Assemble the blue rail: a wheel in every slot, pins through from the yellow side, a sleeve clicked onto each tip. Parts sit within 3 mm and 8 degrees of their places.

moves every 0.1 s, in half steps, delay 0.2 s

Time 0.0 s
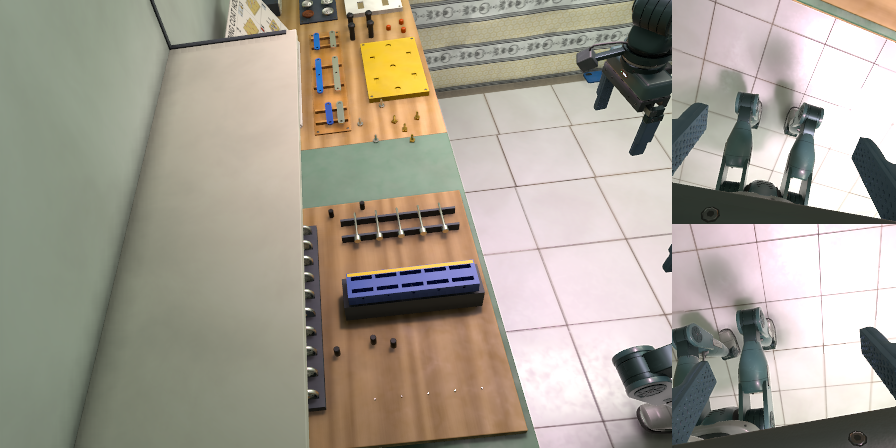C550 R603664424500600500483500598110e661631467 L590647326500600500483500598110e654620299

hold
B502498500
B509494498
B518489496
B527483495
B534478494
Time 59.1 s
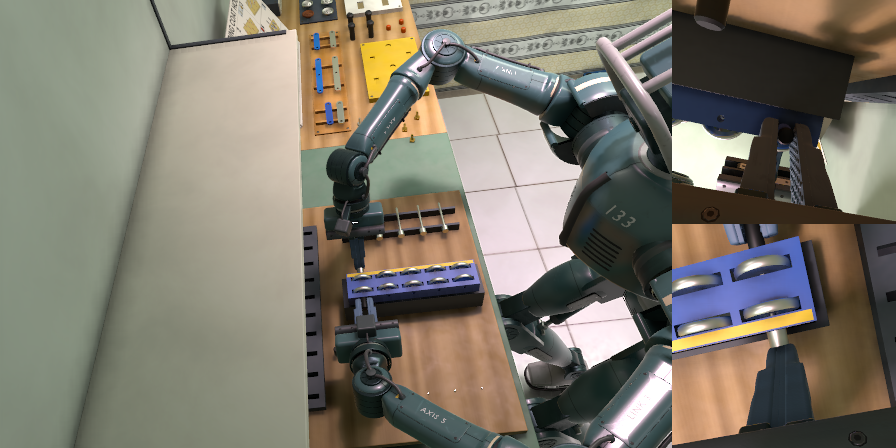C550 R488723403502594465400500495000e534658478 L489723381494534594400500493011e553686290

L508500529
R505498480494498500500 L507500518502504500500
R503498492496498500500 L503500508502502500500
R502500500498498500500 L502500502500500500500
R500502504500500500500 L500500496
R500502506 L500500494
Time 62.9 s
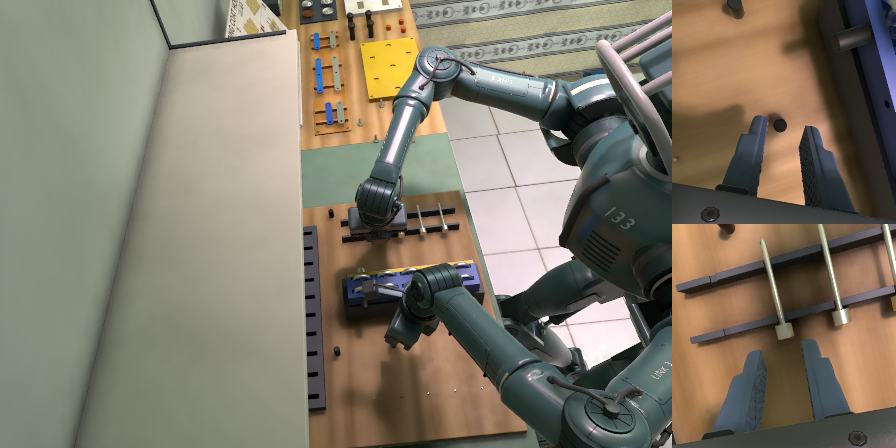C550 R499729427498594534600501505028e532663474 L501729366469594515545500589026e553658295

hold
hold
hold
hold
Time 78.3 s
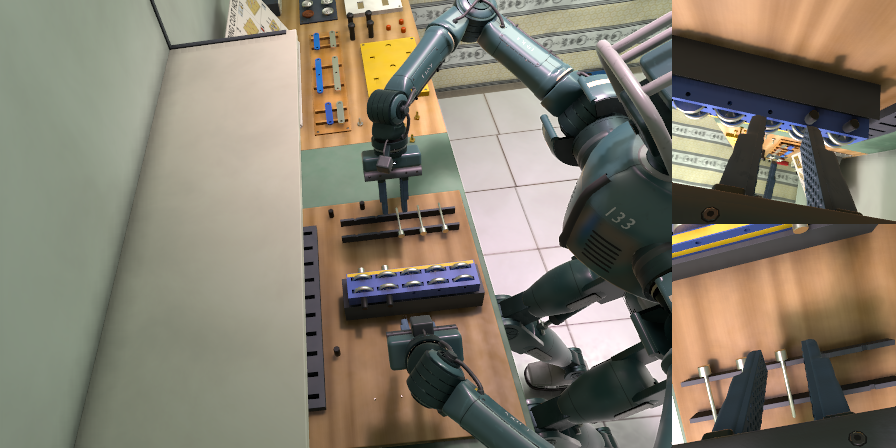C550 R509711430502594465400500494028e553653505 L512712362495568573400500493028e571680274

L504496494
hold
hold
hold
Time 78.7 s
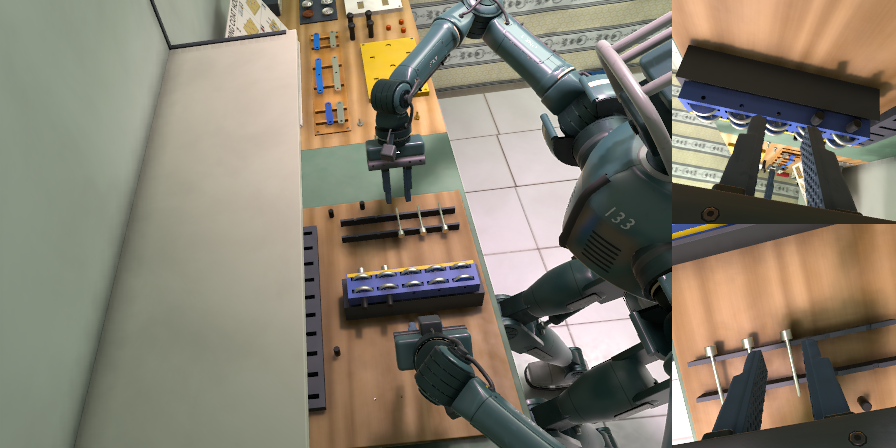C550 R510710433502594465400500494028e557654509 L514709359496571571400500494028e574678272

B500498498
B500492493
B500485487
B500477482
B500472477
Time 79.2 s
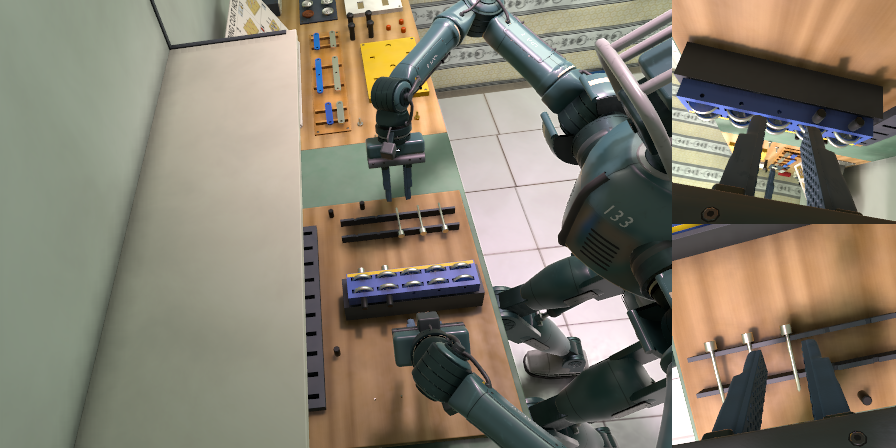C550 R511710438502594466400500496028e559654513 L513710364497570571400500496028e571678276

B500468474
B500466472
B500465472
B500467473
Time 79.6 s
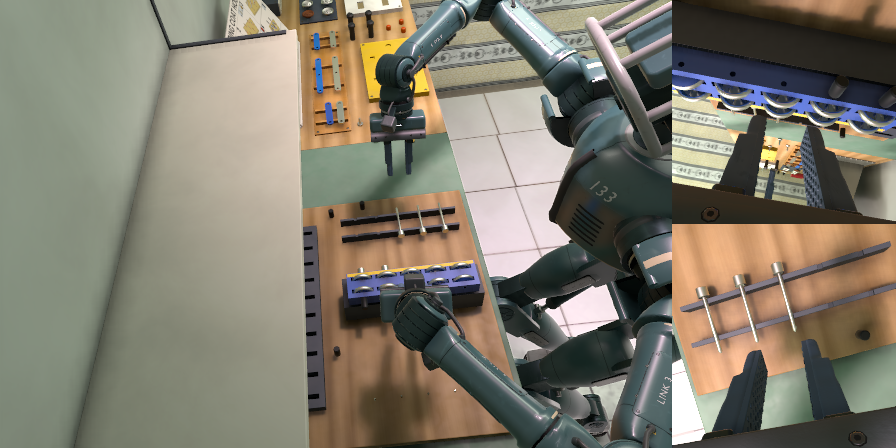C550 R513710456499594466400500502028e565654525 L511710382502570571400500502028e564678288

B500471476
B500475479
B500481484
B500488490
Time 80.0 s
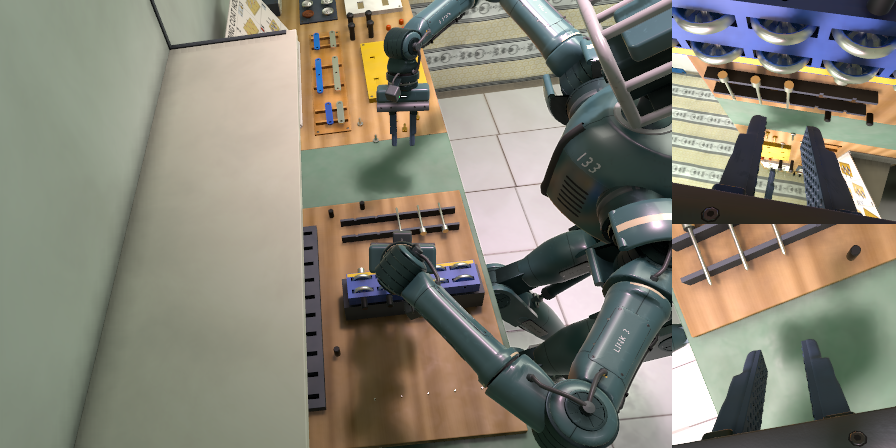C550 R517710478497594465400500510028e574654543 L509710404507571570400500510028e555678307

hold
hold
R500500496 L500500498500500500497 B500500500
R502506484500494500500 L495502494
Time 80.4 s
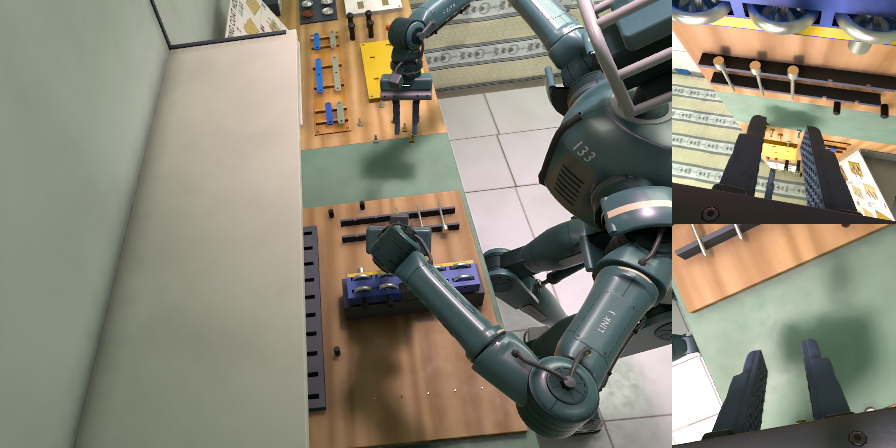C550 R518710484496594465401500512028e579654550 L509710411509571570401500512028e552678315

R502512468500482500500 L490504487498502500500
R502518447500454500500 L481508476496504500500
R503522437500428500500 L474510467492506501500
R505524437500408500500 L469512457484512504500
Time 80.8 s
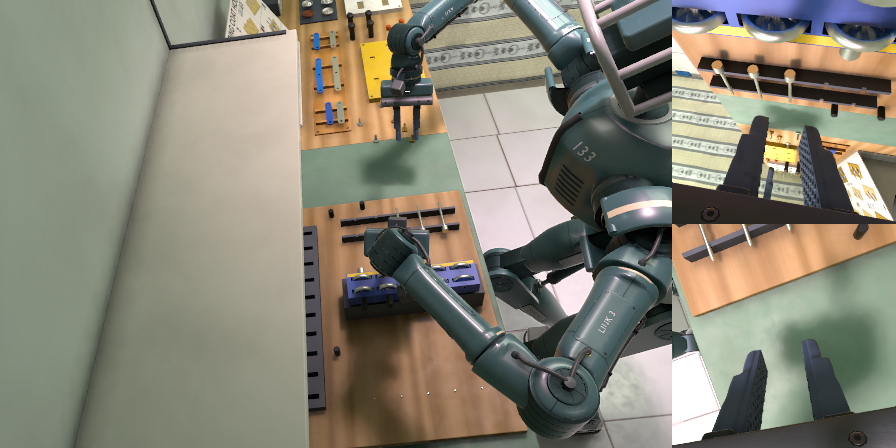C550 R519711480499594465400500503028e576654549 L508710409509571570401500513025e552678315

R504520443500400500500 L464510450476518505500
R502518449500398500500 L459510444467526508500
R502516451500396500500 L457508443459532513500
R503516455500396500500e440512420 L457506443454536517500
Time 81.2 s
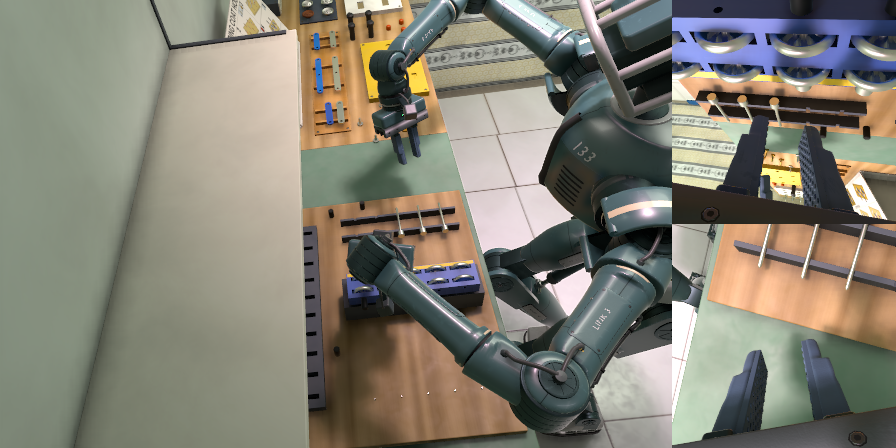C550 R519716468520594472419500441028e561657538 L501712399514580559403500523025e549677317

R503514457500396500500e448508417 L457504443452538522500
R503514457500398500500 L457506443453538526500
R503514457498398500500 L459508444455540527500
R503514457498396500500 L459512444457540531500
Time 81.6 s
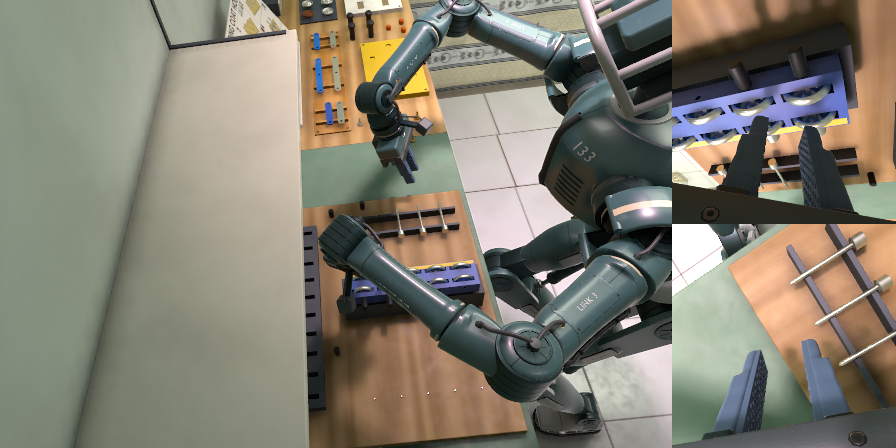C550 R520719458534594494481501402028e549660522 L492713387514596526412499548025e542672325

R505514457500396500500 L459520444460538533500e504486500
R505514457500396500500 L460528446466536534500e511492489
R505516455500396500500 L462534448470534534500
R504516451498398500500 L464538454477526529500
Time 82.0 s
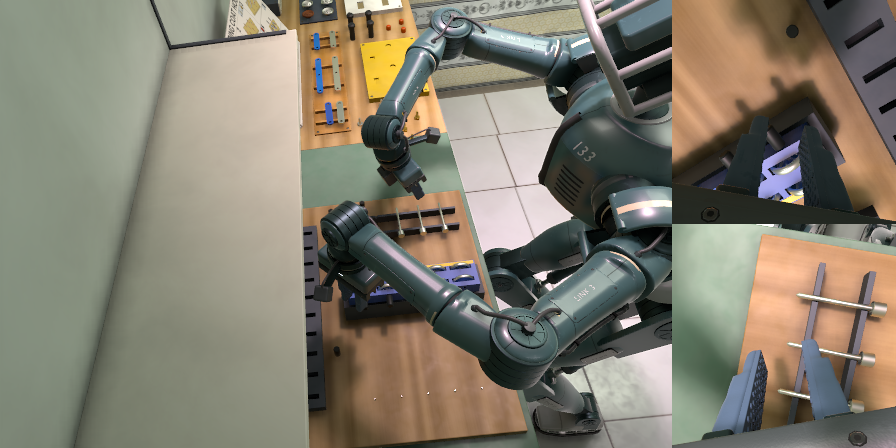C550 R521722448528594521560500420028e541663502 L483718374492599492431500573025e541668327

R508518445498398500500 L469540459484520522500
R507520439498404500500 L474536469489514513500
R507522437500418500500 L481530476495508509500
R506520445500446500500 L488522483
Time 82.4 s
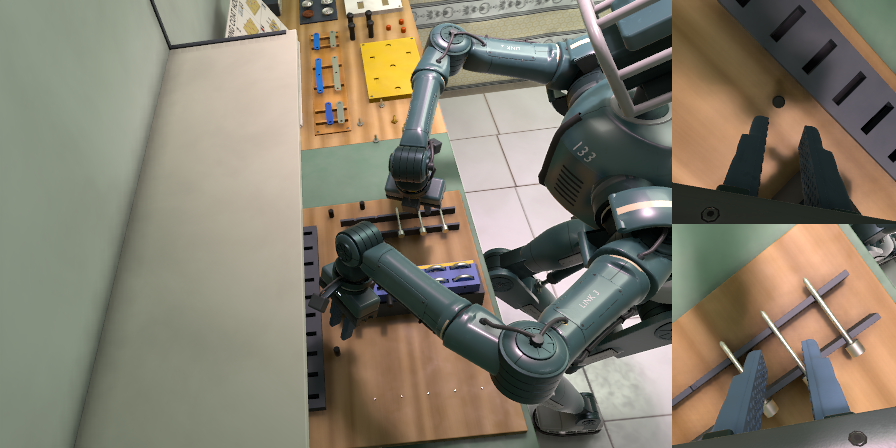C550 R522725439510594533596500472028e539664492 L477725366475595483443500582025e544670324

R505514459500474500500 L492516487498500502500
R502506480498492500500
L498502500500500500500
L500500500
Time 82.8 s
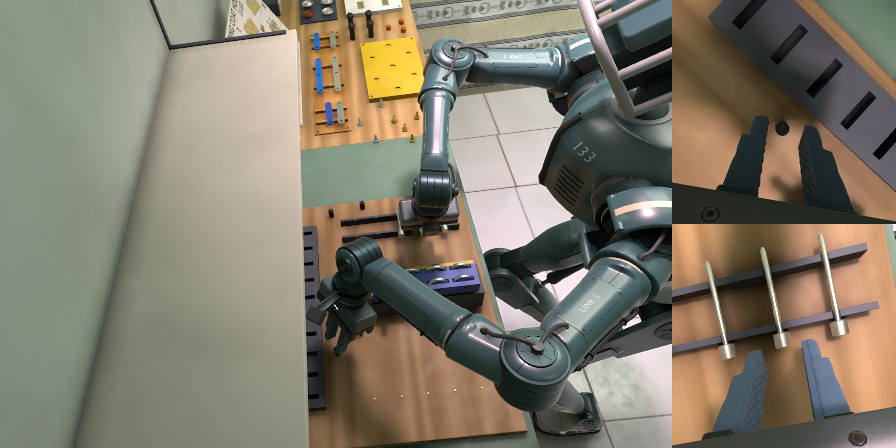C550 R523729429498594535600500506028e539665482 L474729363471594481445500584025e545672322

hold
hold
hold
R500508504 L500510502
R501518506 L500520502
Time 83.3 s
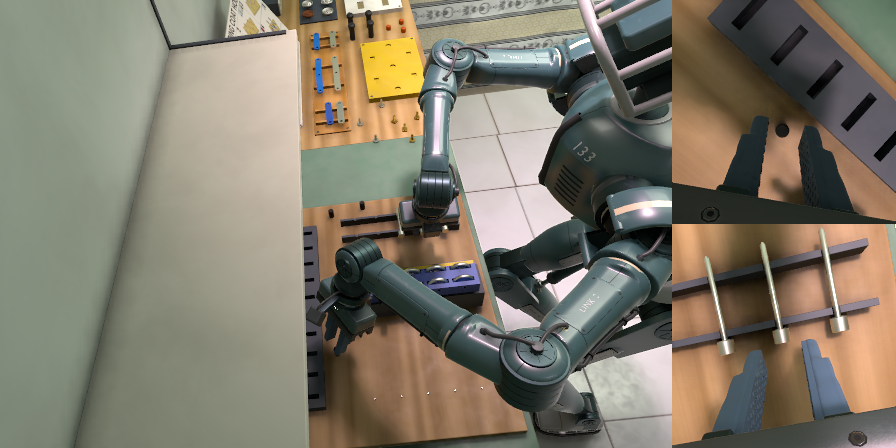C550 R523729429498594534600500506028e539665482 L474729363472594481445500584025e545672322

R499526508 L502528502
R497528510 L502532500
R499524510 L500530500
R499516506500500500472 L500522500500500500483
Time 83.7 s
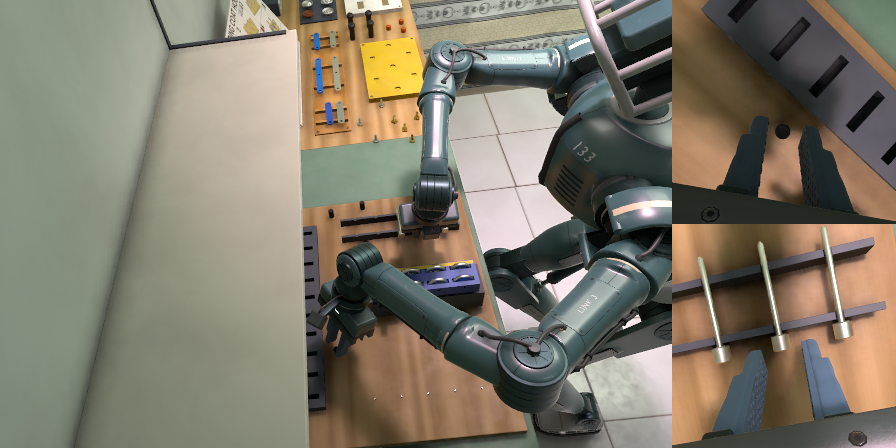C550 R523733430498594534600500506028e539668483 L475734363472594481445500584025e544674322

R500510504 L500510500
hold
L500500500
hold
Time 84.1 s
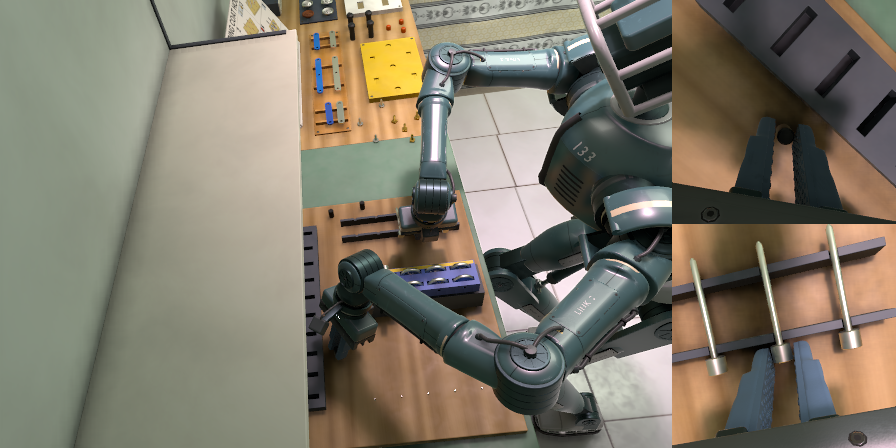C550 R523736431498594534600500506013e538669484 L474737363472594481445500584011e544675323

hold
R500496500 L500498500
R500484500500504500500 L500490500
R498470500500514500500e504480498 L502480502
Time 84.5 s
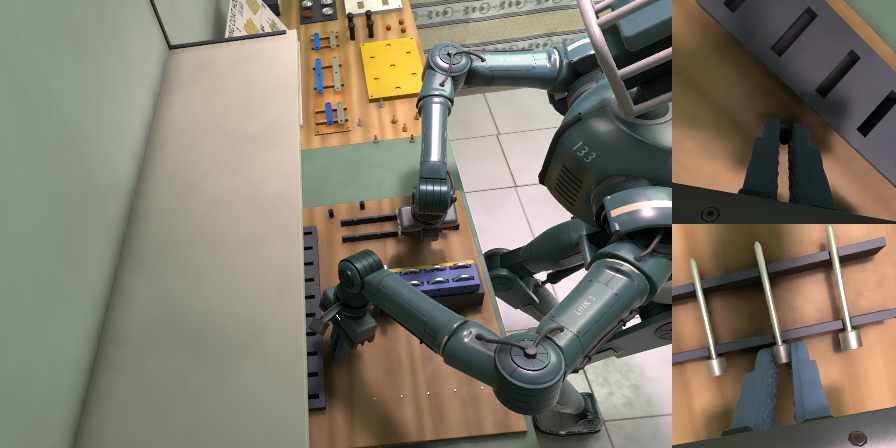C550 R523736431498594534600500506012e538669484 L474737363472594481445500584009e544675323

R496466498500540500500 L512472503504498496500
R491470495500566500500 L525468505507492489500
R487480491500586500500 L539472510517480476500
R487486491502594500500 L550480512528468465500
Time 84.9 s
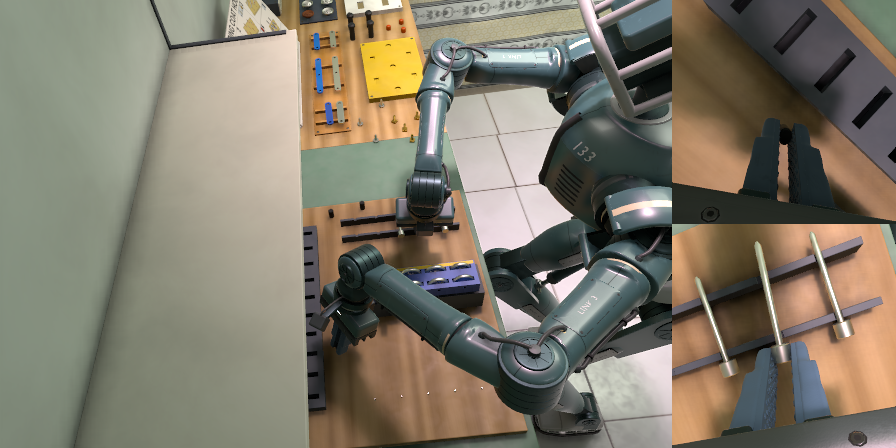C550 R522730431507594533598500479012e539666483 L477732363475595483443500582009e545673322

R487488493502596500500 L552486512538462459500
R487488493500596500500 L546490511542462459500
R487490493500598500500 L541490509546462460500
R487490495500598500500 L537490510546462464500e525514475
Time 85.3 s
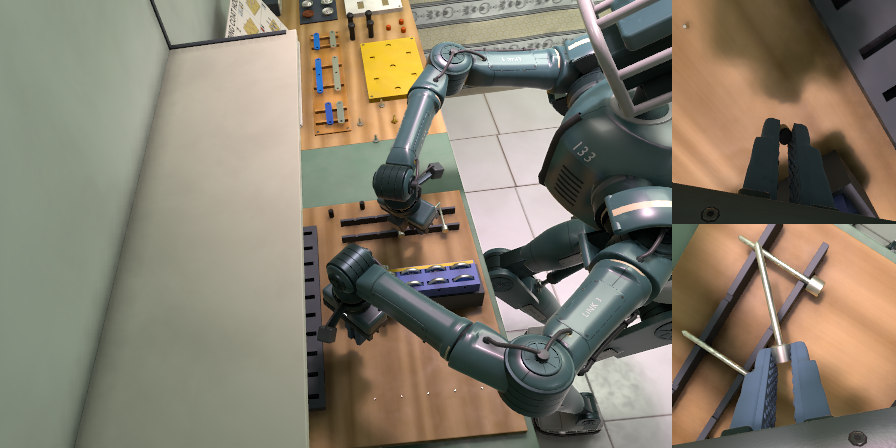C550 R519727429525594524569500427012e539667482 L486729366500600501427499568009e546673321

R489490495500598500500 L537490510549460468500e535514468
R489490495500596500500e503486544 L535490510551462474500
R491490495500598500500 L535490510556462475500
R489488493500598500500 L537490510556462479500
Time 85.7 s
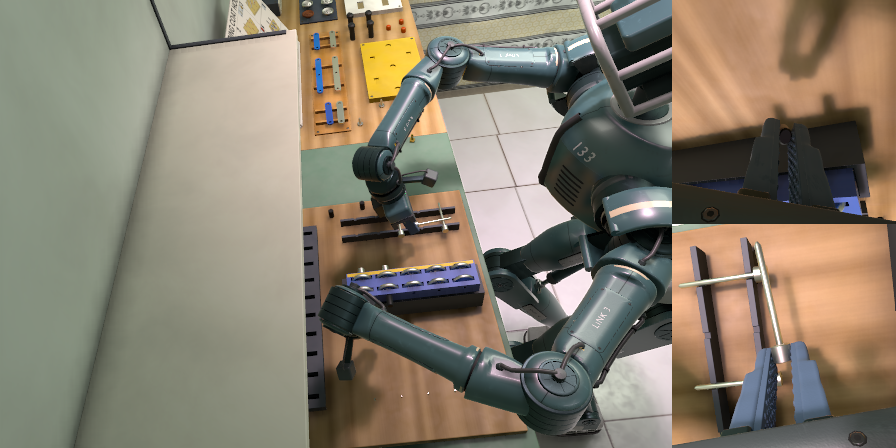C550 R517725428535594502505500400012e538668488 L494727368518591537410500544009e550677316

R491490493500598500500 L539490510556462483500
R489488493500598500500 L541488509559460487500
R489486493500598500500 L546486511558462493500
R489486491500596498500 L548486513552466496500
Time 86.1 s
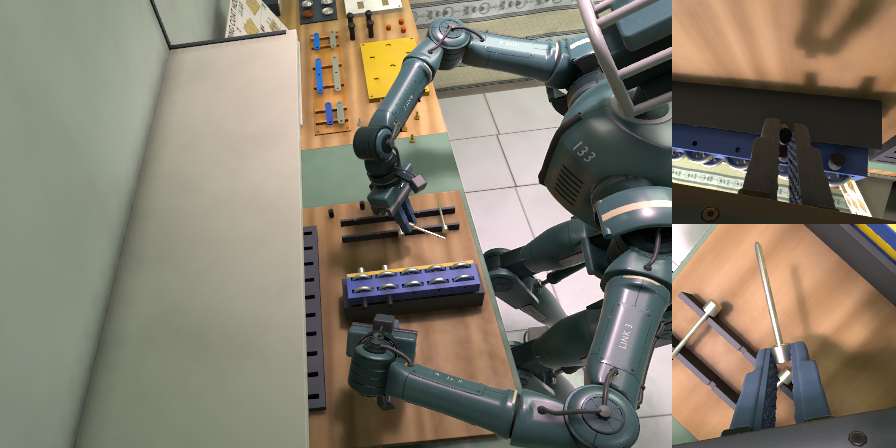C550 R515723427527594479439500421012e540664499 L502725370513565575402500517009e563682307

R487488489500590498500 L546490517538474498500
R486490485500578500500 L537494522522486499500
R490502483500552500500 L521500524510494501500
R496514482500528500500 L508502519
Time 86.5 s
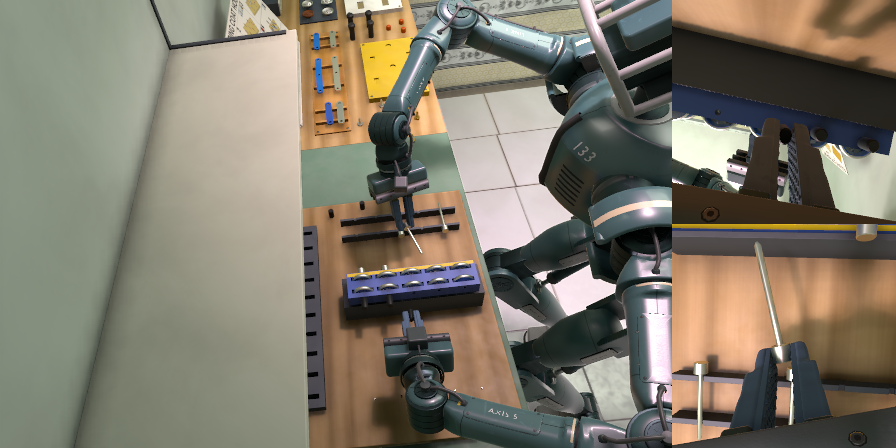C550 R512720424509594466403500475012e544656506 L511722373495538592400500495009e582684299

R499514488 L501504510
R500504496
hold
hold
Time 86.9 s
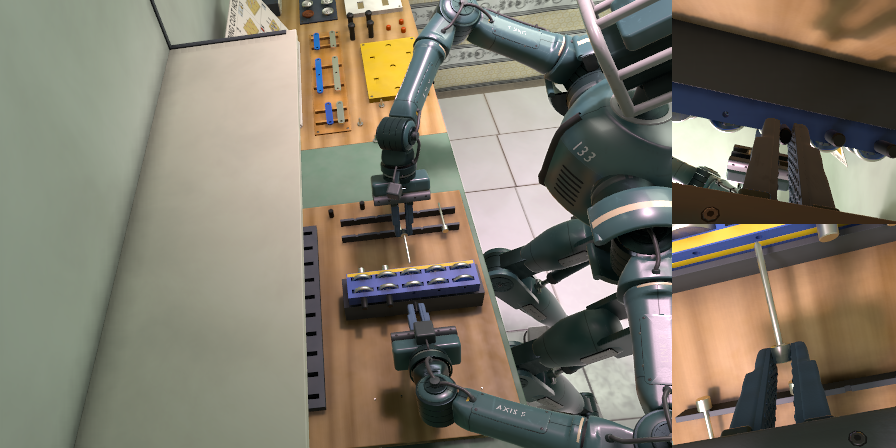C550 R511722422502594466400500494012e545653504 L513723376494535593400499493009e584684299

R500508496500502500500 L502502502502500500500
R499514492
R501512488 L502502502
R500504484
R501500478502500500500
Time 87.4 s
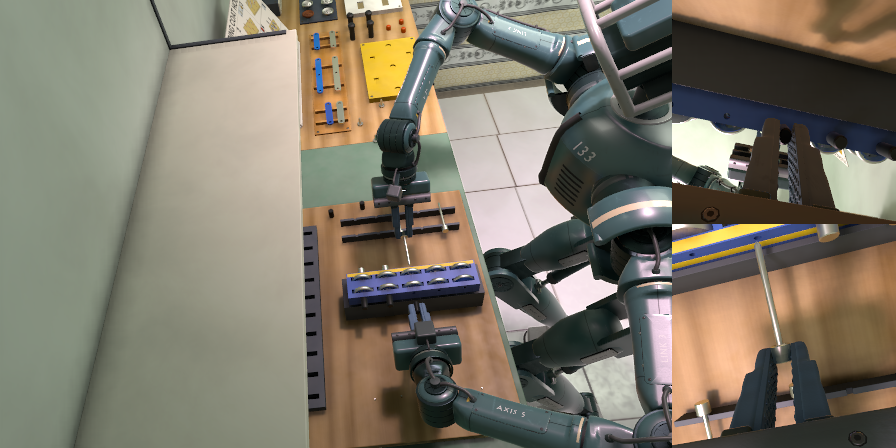C550 R511723421502594466400500495012e544654504 L514723377494534594400500494009e584684299

R503500471
R504500467
R502500468
R502500466
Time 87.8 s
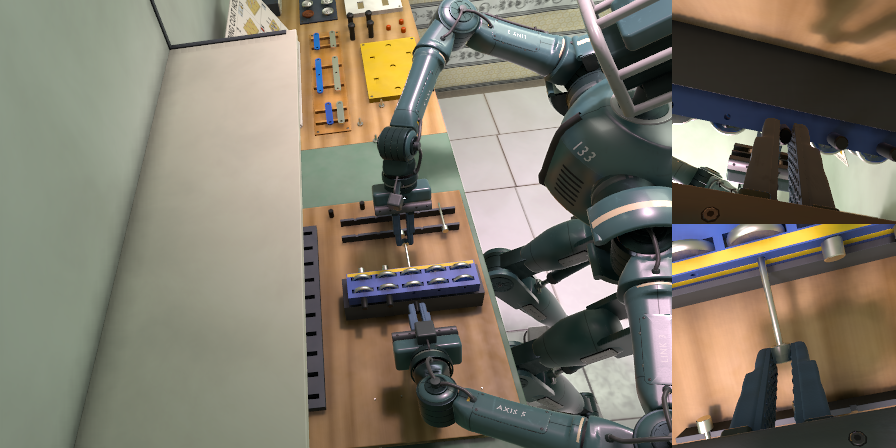C550 R512724416502594466400500495012e543654499 L514723377494534594400500494009e584684299

R502500466
R502500468
R502500468
R503500470
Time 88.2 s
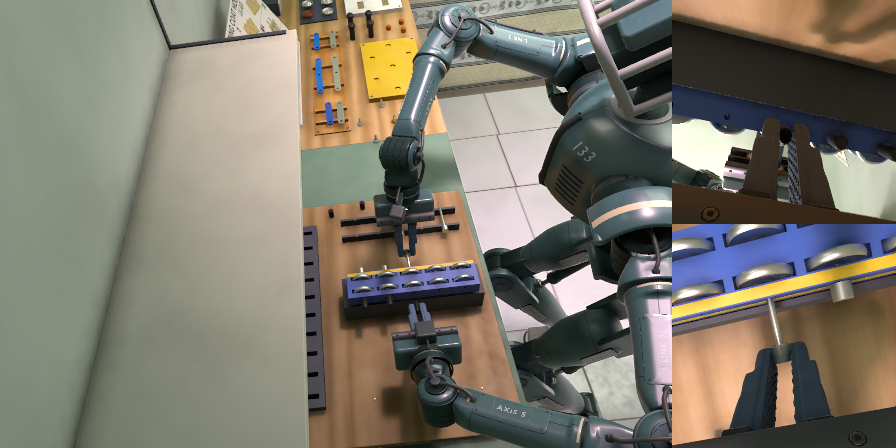C550 R512724410502594467400500495012e542654493 L514723377494534594400500494009e584684299

R503500473
R502500484
hold
hold
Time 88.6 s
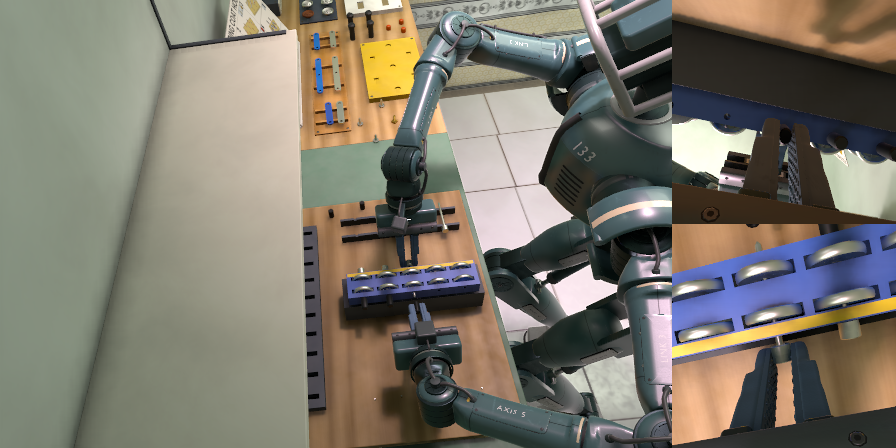C550 R512724403502594467400500495012e542655487 L514723377494534594400500494009e584684299

hold
R500500500500500500510
R500500500500500500506
hold
hold
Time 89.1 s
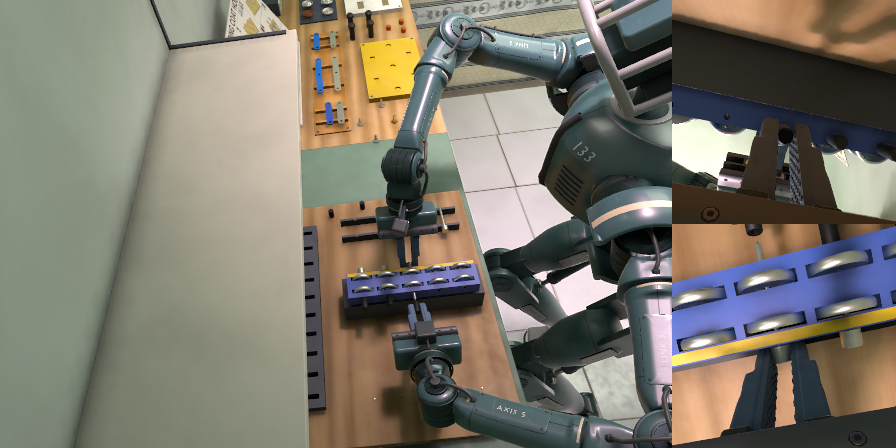C550 R512724402502594466400500495013e542655487 L514723377494534594400500494011e584684299

R500498504
R499498512
R498496518
R496496519498500500500
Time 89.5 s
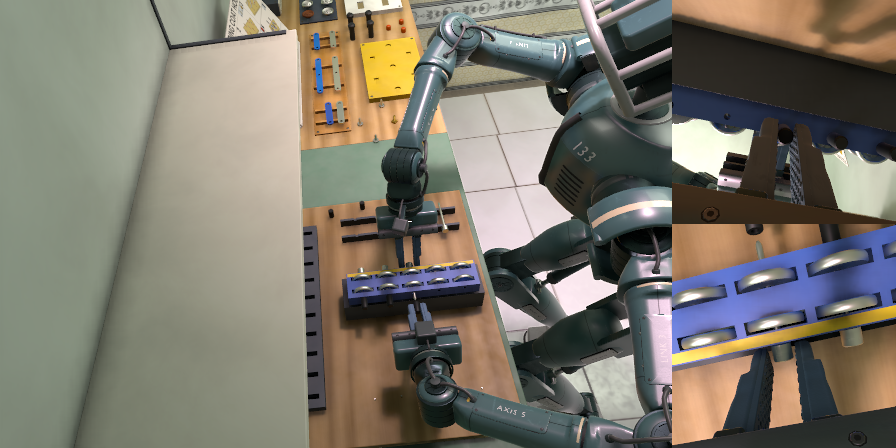C550 R512724403502594466400500495018e542655487 L514723377494534594400500494011e584684299

R497496512
hold
R500500502
R500500500500500500481
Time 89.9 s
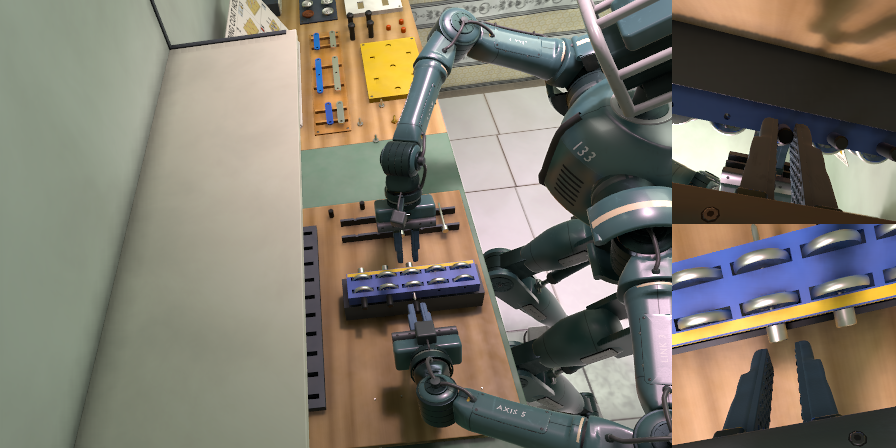C550 R512723406502594466400500495018e542654490 L514723377494534594400500494011e584684299

hold
hold
hold
L500500500502500500490
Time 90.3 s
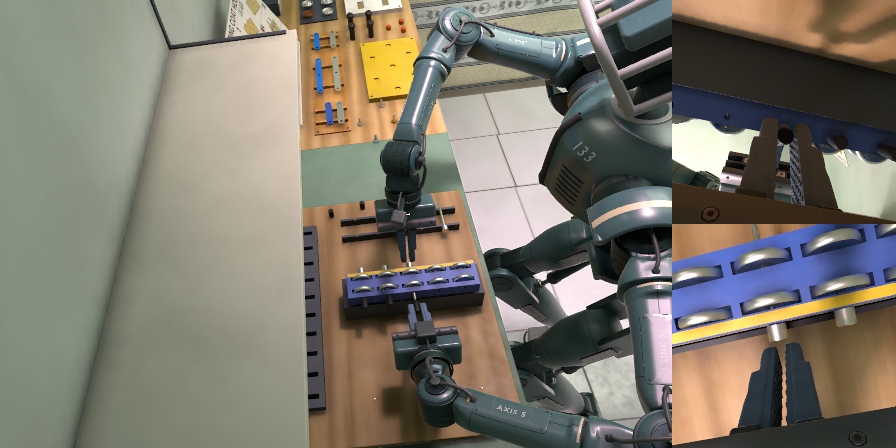C550 R512723406502594466400500495001e542654491 L514723377494534594400500494011e584684299

R500500496 L499500506
R499500492 L499500512502500500500
R501502492 L500500516
L500500516
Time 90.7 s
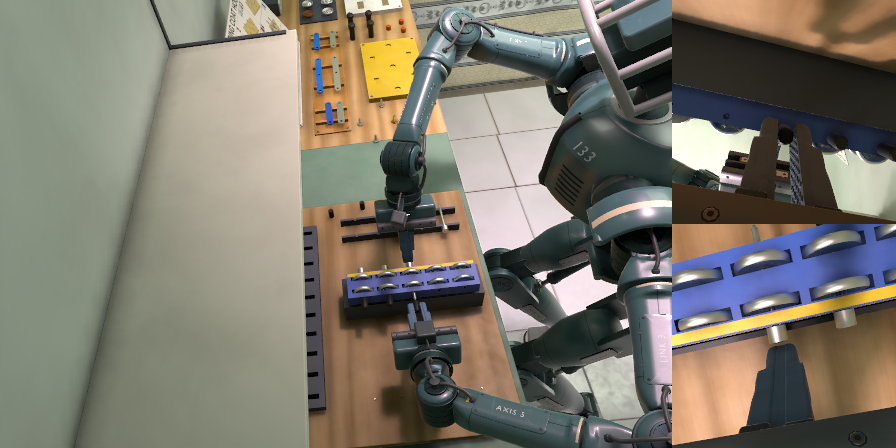C550 R512723406502594466400500495000e542654490 L513723377494534594400500494011e584685299

L498500516
L500500516
R501498494498500498500 L500500514
R503498490496500498500 L502500514502502500500
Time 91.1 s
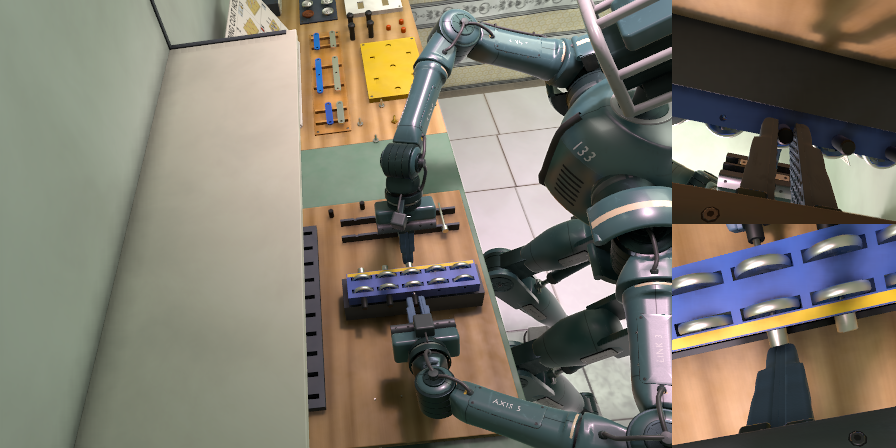C550 R512723405502594466400500495000e542654489 L513723381494533594400500494011e582685299

R506498483494498499500 L502500518
R507498477 L503500524
R509496473492498501500 L505500528504504500500
R508496469490498501500 L506500532
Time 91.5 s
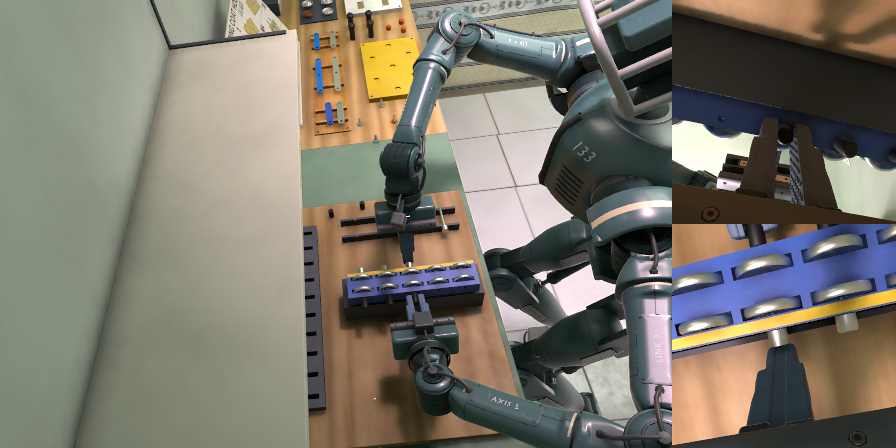C550 R512723405503594465400501495000e542655490 L513723382494533594400500494011e582685299

R508496469
R508496469490498499500
R508496469 L505500526
hold
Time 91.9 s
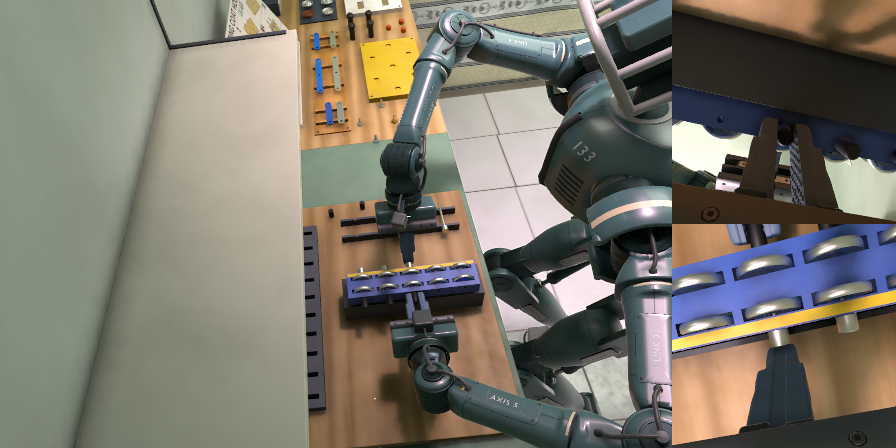C550 R512723405502594465400500495000e542655490 L513723383494533594400500494011e581685299

hold
R506498481494500499500 L504500516502502500500
R503498492496500498500 L503500506
R500500498498500500500 L502500500500500500500
R498502504500500500500 L500500496
R498502504 L499500494
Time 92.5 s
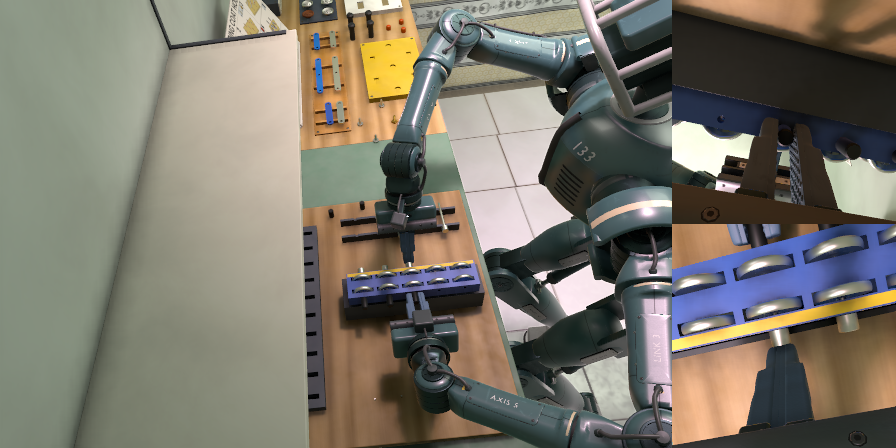C550 R512723405502594466400501495000e542654489 L513723383494533594400500494011e581685299

hold
hold
hold
L499500494500500500511
